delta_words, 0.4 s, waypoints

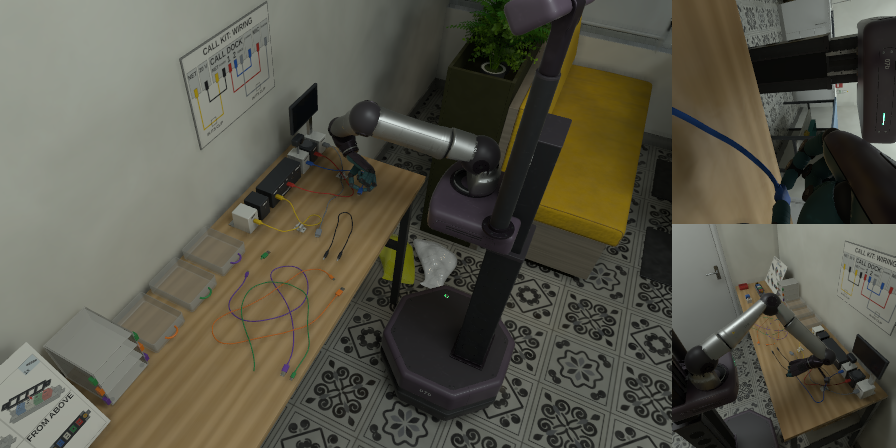R 91 1217 1342, -17 76 -63, 95 -5 -32, 5, tips 18 33 106, 19 59 109, 7 45 62, -10 43 56, -22 42 51. Base. Camera 2112, 0 72 70, 100 0 0

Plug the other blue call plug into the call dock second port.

R left 42 up 2 away 14 cw 21 tipleft 1 close 5t500504498i500493496m500500500r500500499l501500500 B500500500
